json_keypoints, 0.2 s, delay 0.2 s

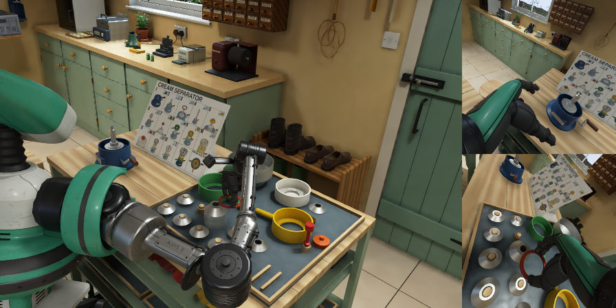R 365 -438 123, 0 1 -100, 91 40 0, 52, tips 15 13 125, 24 78 126, 6 81 125, -10 43 58, -22 41 52. L 577 242 171, 25 -78 -57, -95 -31 1, 96, tips 15 12 123, 23 -106 124, 6 -106 125, -10 -40 66, -21 -39 60. Base. Camera -562 -569 738, 88 13 -45, 17 -98 5
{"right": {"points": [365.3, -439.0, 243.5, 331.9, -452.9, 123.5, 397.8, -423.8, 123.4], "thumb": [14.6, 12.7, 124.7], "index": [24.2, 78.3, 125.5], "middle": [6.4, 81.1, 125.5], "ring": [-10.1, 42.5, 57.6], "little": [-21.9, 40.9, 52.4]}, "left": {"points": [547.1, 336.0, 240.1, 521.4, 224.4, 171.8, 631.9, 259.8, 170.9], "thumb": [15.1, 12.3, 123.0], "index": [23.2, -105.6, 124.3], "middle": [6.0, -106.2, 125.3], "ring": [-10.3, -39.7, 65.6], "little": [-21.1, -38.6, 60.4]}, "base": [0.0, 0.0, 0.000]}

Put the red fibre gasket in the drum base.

{"right": {"points": [409.3, -367.2, 258.0, 382.7, -378.1, 138.1, 435.1, -355.0, 138.0], "thumb": [17.6, 50.8, 113.7], "index": [21.9, 60.3, 121.5], "middle": [5.9, 61.0, 119.5], "ring": [-10.3, 42.8, 57.3], "little": [-21.9, 41.9, 51.4]}, "left": {"points": [547.5, 336.0, 240.0, 521.8, 224.5, 171.8, 632.2, 259.9, 170.9], "thumb": [15.1, 12.0, 123.1], "index": [22.6, -105.7, 124.2], "middle": [5.5, -106.2, 125.3], "ring": [-10.4, -39.7, 65.6], "little": [-20.6, -38.4, 60.9]}, "base": [-0.1, 0.0, 0.000]}
